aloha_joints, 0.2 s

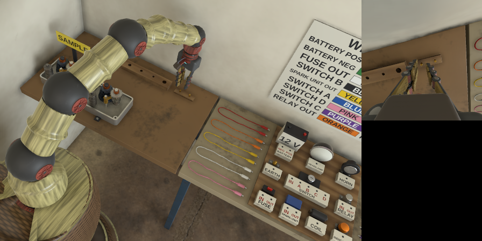R joints 10 40 23 60 0 57 -2, 756 -129 66, 0 0 -100, -14 -99 0, 24. Torso joints 172. Base. Camera -192 -467 1169, 56 18 -81, 50 -85 16
[0.176, 0.703, 0.394, 1.050, -0.001, 0.991, -0.039, 0.18, 0.172, 0.000, 0.000, 0.000]

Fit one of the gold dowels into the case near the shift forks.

[0.175, 0.703, 0.395, 1.051, -0.001, 0.988, -0.038, 0.18, 0.172, 0.000, 0.000, 0.000]
